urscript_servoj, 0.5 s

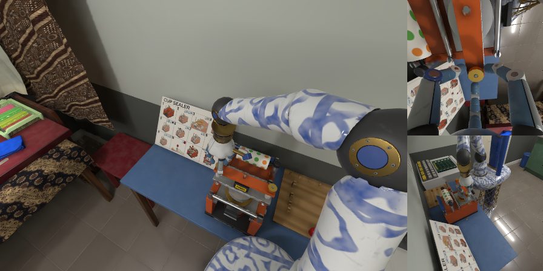R joints 5 21 49 109 -18 58 -82, 393 237 1054, 0 0 -100, -69 72 0, 40, tips 0 -28 147, 24 14 147, -25 14 147. Torso joints 579. Base. Camera 17 176 1604, 66 21 -72, 31 -95 0
servoj([0.0934, 0.3588, 0.8559, 1.9082, -0.3166, 1.0182, -1.4367])
rq_move(184)
set_thumb([0.000, -0.028, 0.147])
set_index([0.024, 0.014, 0.147])
set_middle([-0.025, 0.014, 0.147])
set_torso([0.579])
set_base([0.000, 0.000, 0.0000])

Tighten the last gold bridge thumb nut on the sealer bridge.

servoj([0.0929, 0.3583, 0.8526, 1.9096, -0.3156, 1.0159, -1.4326])
rq_move(224)
set_thumb([0.000, -0.015, 0.147])
set_index([0.014, 0.008, 0.147])
set_middle([-0.014, 0.008, 0.147])
set_base([0.000, 0.000, -0.0001])
